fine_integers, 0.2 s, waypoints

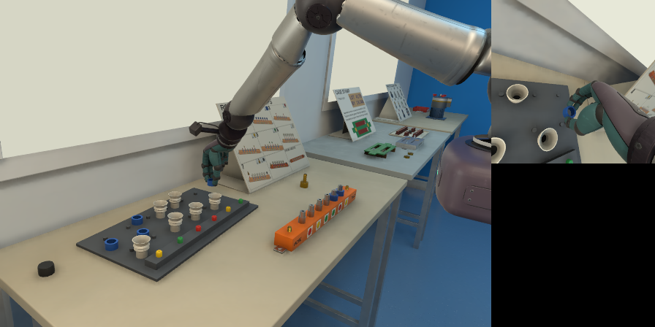R 716 -34 71, 1 0 -100, 87 -49 0, 19, tips 14 29 124, 24 63 126, 7 63 125, -9 40 58, -21 40 53. Base. Camera 129 728 418, 51 -81 -29, -84 -55 6
71612,-3360,7129,27104,15831,81,1923,1446,2873,12409,2352,6317,12562,650,6275,12542,-941,4027,5840,-2111,3959,5297,0,0,0

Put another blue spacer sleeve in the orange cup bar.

65424,-6122,7959,27077,15971,-61,450,1587,4227,12057,2217,5549,12349,640,5598,12300,-944,4108,5679,-2106,4035,5203,-2,-1,1
